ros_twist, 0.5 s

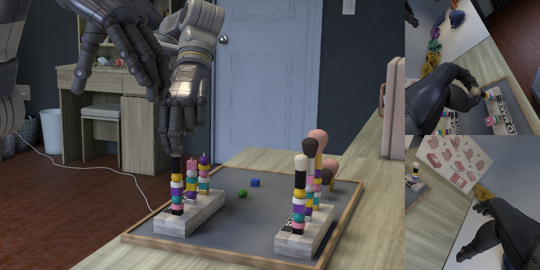R 460 -244 1098, 0 0 -100, 100 0 0, 96, tips 15 -12 123, 21 106 124, 4 106 125, -13 107 122, -28 104 102. L 416 18 964, 0 1 -100, -14 99 1, 13, tips 16 -33 124, 24 -63 125, 7 -61 125, -10 -42 57, -22 -41 51. Base. Camera 822 -856 1198, -37 90 -22, 92 38 1

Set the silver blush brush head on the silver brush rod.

right_twist: {linear: {x: 0.000, y: 0.000, z: 0.000}, angular: {x: 0.00, y: 0.00, z: 0.00}}
right_gripper: {position: 0.096}
right_thumb: {thumb_x: 0.000, thumb_y: 0.000, thumb_z: 0.000}
right_index: {index_x: 0.000, index_y: 0.000, index_z: 0.000}
right_middle: {middle_x: 0.000, middle_y: 0.000, middle_z: 0.000}
right_ring: {ring_x: 0.000, ring_y: 0.000, ring_z: 0.000}
right_little: {little_x: 0.000, little_y: 0.000, little_z: 0.000}
left_twist: {linear: {x: 0.001, y: -0.001, z: 0.002}, angular: {x: -0.02, y: 0.00, z: -1.99}}
left_gripper: {position: 0.000}
left_thumb: {thumb_x: 0.000, thumb_y: 0.000, thumb_z: 0.000}
left_index: {index_x: 0.000, index_y: 0.000, index_z: 0.000}
left_middle: {middle_x: 0.000, middle_y: 0.000, middle_z: 0.000}
left_ring: {ring_x: 0.000, ring_y: -0.002, ring_z: -0.002}
left_little: {little_x: 0.000, little_y: 0.000, little_z: 0.000}
cmd_vel: {linear: {x: 0.000, y: 0.000}, angular: {z: 0.000}}
